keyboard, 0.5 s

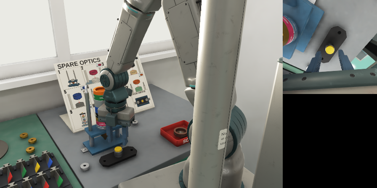R -87 464 710, 0 100 0, 95 0 -33, 42. Camera 541, -1 39 92, 100 1 0

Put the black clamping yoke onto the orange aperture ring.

> f39
